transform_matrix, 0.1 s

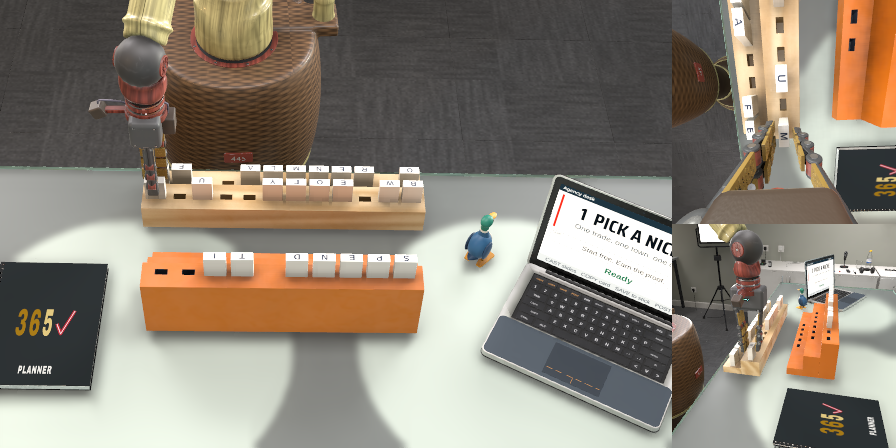R 474 -151 101, 0 -1 -100, 100 -6 0, 28. Camera 1821 -1 1590, -63 9 -77, 8 100 4
matrix: 0.058 0.998 -0.004 0.474 0.998 -0.058 -0.005 -0.151 -0.006 -0.004 -1.000 0.101; gripper: 0.028

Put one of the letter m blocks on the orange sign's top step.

matrix: 0.058 0.998 -0.003 0.474 0.998 -0.058 -0.006 -0.151 -0.006 -0.002 -1.000 0.095; gripper: 0.008
